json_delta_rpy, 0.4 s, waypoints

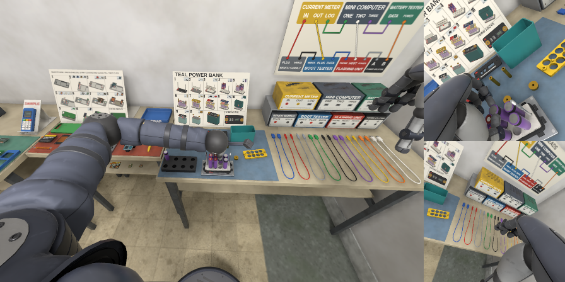R 445 -193 440, 0 0 -100, 100 0 0, 96, tips 15 -12 123, 21 106 124, 4 106 125, -13 107 122, -28 104 102. L 554 146 88, 4 -1 -100, -95 -30 -3, 5, tips 18 -32 106, 18 -60 108, 6 -45 63, -10 -43 56, -22 -42 51. Base. Camera 126 28 621, 66 24 -71, 34 -94 0

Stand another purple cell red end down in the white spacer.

{"right": {"position": {"x": 0.0, "y": -0.1, "z": 0.0}}, "left": {"position": {"x": -0.4, "y": -0.1, "z": -12.5}, "grip": 0.00, "thumb": {"thumb_x": 0.8, "thumb_y": -9.5, "thumb_z": -4.7}, "index": {"index_x": 2.1, "index_y": 9.9, "index_z": -5.0}, "middle": {"middle_x": 0.0, "middle_y": 0.0, "middle_z": -0.1}, "ring": {"ring_x": -0.5, "ring_y": 0.5, "ring_z": 0.6}, "little": {"little_x": 0.4, "little_y": 0.0, "little_z": -0.1}}, "base": {"forward": 0.1, "left": 0.0, "turn_left": 0.0}}
